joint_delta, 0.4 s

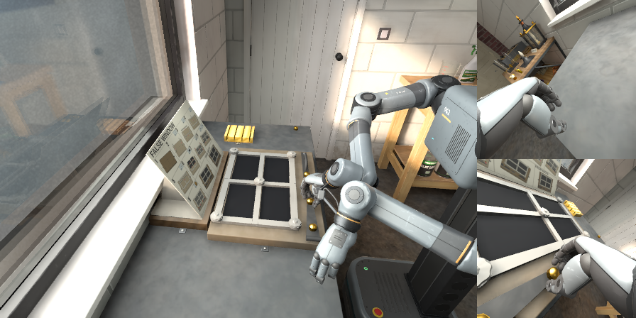R joints 86 6 -87 74 66 -106 144, 550 100 30, -1 -2 -100, 51 -86 1, 32, tips 17 22 124, 26 70 124, 6 70 125, -13 42 61. L joints 22 69 -31 115 33 -97 99, 548 399 56, 1 0 -100, -49 -87 0, 29, tips 17 -24 124, 26 -69 125, 6 -70 124, -13 -40 66. Torso joints 667. Base. Camera 704 862 718, 12 -81 -57, -99 -13 -1

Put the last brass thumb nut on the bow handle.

R529506478508537517509499t500501500i500500500m500500500r500499504 L499500499500499501501499t500500500i500500500m500500500r500500500 T501 B500500500
